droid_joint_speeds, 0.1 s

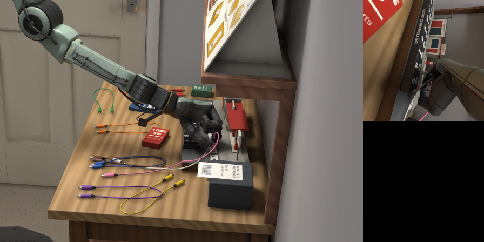R joints 22 16 52 66 -16 -139, 709 -214 55, 54 -60 -58, 75 66 1, 0, tips 21 43 129, 24 66 132, 8 54 76, -14 51 68. Torso joints 829. Camera 402 -1720 866, 12 89 -44, 99 -11 5

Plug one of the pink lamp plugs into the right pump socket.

[-0.01, 0.04, -0.13, 0.31, 0.04, -0.32, 1.00, 0.000, 0.000, 0.000, 0.000, 0.000, 0.000, 0.000, 0.000, 0.000, 0.000, 0.000, 0.000, -0.001]
